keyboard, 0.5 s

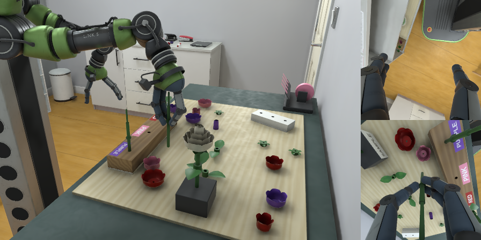R -29 322 699, 0 100 0, -74 0 67, 4, tips 0 -12 145, 12 9 146, -12 10 146. L -333 440 1173, 15 99 0, -99 15 1, 126, tips 0 75 145, 12 -74 147, -12 -74 147. Base. Camera 1308, 0 42 91, 100 0 0

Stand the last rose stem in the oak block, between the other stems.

R> a16 r9 w28 x4
